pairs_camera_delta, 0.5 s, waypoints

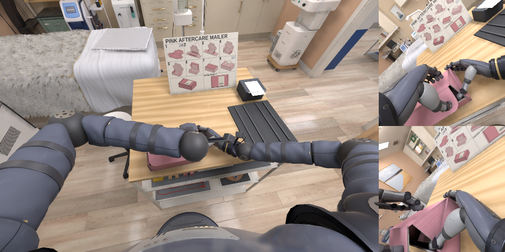R 15 61 667, -97 23 1, -17 -74 65, 96, tips 11 -19 119, 21 112 120, 4 113 121, -13 114 118, -28 111 97. L 8 64 587, -1 54 84, 16 83 -53, 66, tips 14 -6 124, 21 -87 126, 4 -87 125, -13 -88 122, -27 -87 110. Base. Head -8 54. Camera 1522, 0 -59 -81

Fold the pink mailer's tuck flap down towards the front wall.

R: position x=-1 y=-1 z=-1 rotation rx=-0.4 ry=+0.1 rz=-0.1 thumb thumb_x=+9 thumb_y=+0 thumb_z=+1 index index_x=+0 index_y=+1 index_z=+0 middle middle_x=+0 middle_y=+0 middle_z=+0 ring ring_x=+0 ring_y=-1 ring_z=+0 little little_x=+0 little_y=+0 little_z=+0 | L: position x=-6 y=-8 z=+31 rotation rx=-0.5 ry=-0.1 rz=+0.0 grip=-10 thumb thumb_x=+1 thumb_y=-1 thumb_z=+0 index index_x=+0 index_y=+0 index_z=+0 middle middle_x=+0 middle_y=+0 middle_z=+0 ring ring_x=+0 ring_y=+0 ring_z=+0 little little_x=-1 little_y=-3 little_z=-1 | base forward=+0 left=+0 turn_left=+0.0
